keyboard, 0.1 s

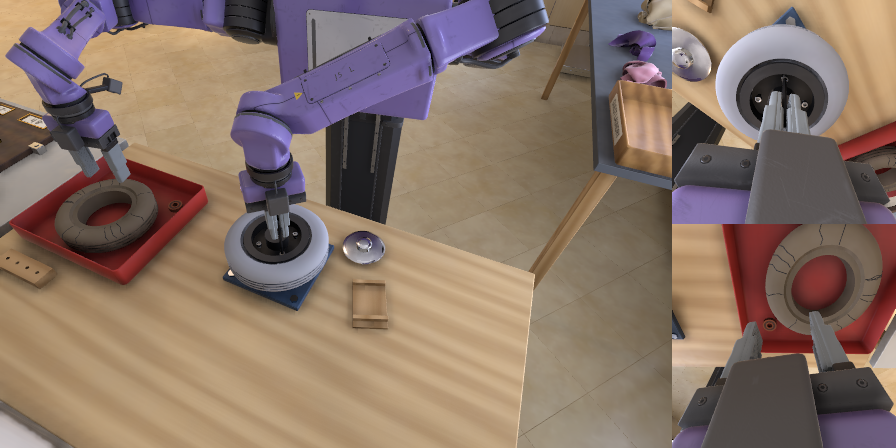R -430 466 563, 0 100 0, -98 0 21, 56. L -92 494 446, 0 100 0, -95 0 -30, 8. Base. Camera 637, 1 73 68, 100 -2 0

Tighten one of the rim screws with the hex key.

L> d1 e12 x8
